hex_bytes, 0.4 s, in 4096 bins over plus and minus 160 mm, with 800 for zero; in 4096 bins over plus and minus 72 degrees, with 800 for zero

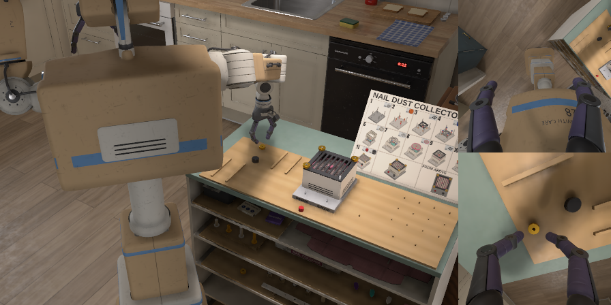R 109 1088 1691, 0 100 -1, -83 -1 -56, 37, tips 0 -27 146, 0 27 147. L -392 589 1430, 0 100 0, 98 0 22, 126, tips 0 75 146, 0 -74 147. Base. Camera 1148, -1 56 83, 100 2 0

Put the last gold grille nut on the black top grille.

7F48048867FE802747B5C800800800800800800800800800800800800000800800800800800800800800800
